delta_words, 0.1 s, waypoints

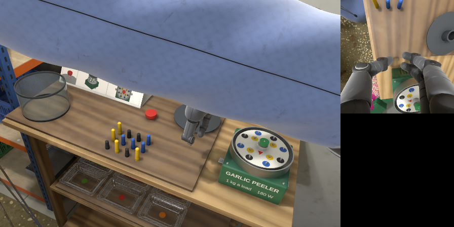R 115 597 643, 1 99 11, 47 -10 88, 20, tips 0 -22 176, 15 21 178, -15 20 178. Camera 752, 4 63 78, 100 -7 0

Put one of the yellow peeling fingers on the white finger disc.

R left 77 down 16 away 4 tipaway 1 ccw 3 open 2t500499500i500501500m500501500
